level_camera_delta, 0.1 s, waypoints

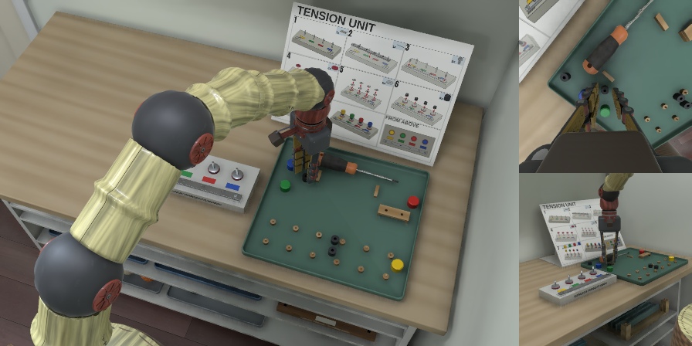R 83 1107 763, 0 100 0, 46 0 -89, 28. Camera 1153, -2 83 56, 100 3 0

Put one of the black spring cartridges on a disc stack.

R501513501500498500500
